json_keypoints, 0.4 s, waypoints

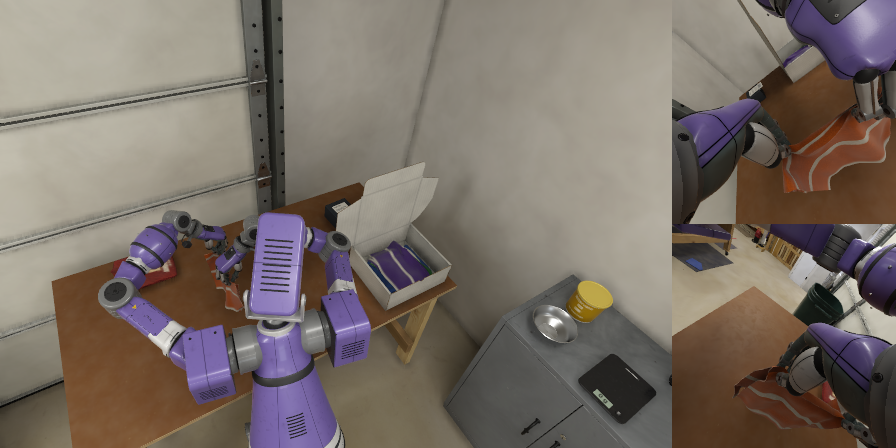R 400 91 257, 0 0 -100, -21 98 0, 0, tips 16 43 122, 22 58 125, 4 57 124, -13 53 122. L 538 120 257, 0 0 -100, -20 98 0, 0, tips 16 -49 121, 19 -58 125, 4 -51 123, -13 -51 121. Base. Camera -488 106 1390, 65 -28 -70, -32 -94 8
{"right": {"points": [399.5, 91.6, 377.2, 401.6, 81.5, 257.2, 397.5, 101.0, 257.1], "thumb": [16.3, 43.4, 121.5], "index": [22.0, 57.9, 125.0], "middle": [3.7, 56.5, 124.3], "ring": [-12.7, 53.3, 122.0]}, "left": {"points": [537.8, 119.8, 377.4, 535.9, 129.4, 257.4, 540.0, 109.8, 257.4], "thumb": [16.4, -48.5, 120.8], "index": [19.0, -58.1, 125.2], "middle": [4.4, -50.7, 122.6], "ring": [-12.9, -51.1, 121.5]}, "base": [0.0, 0.0, 0.000]}

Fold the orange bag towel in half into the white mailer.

{"right": {"points": [394.3, 102.5, 377.2, 396.5, 92.3, 257.2, 392.4, 111.9, 257.1], "thumb": [17.3, 57.5, 115.4], "index": [20.6, 45.1, 120.1], "middle": [4.1, 52.0, 122.2], "ring": [-12.7, 53.1, 122.0]}, "left": {"points": [532.7, 130.8, 377.4, 530.8, 140.4, 257.3, 534.9, 120.8, 257.4], "thumb": [19.8, -76.3, 103.7], "index": [19.9, -35.0, 114.8], "middle": [5.1, -45.5, 119.7], "ring": [-12.9, -51.5, 121.5]}, "base": [0.1, -0.2, 0.000]}
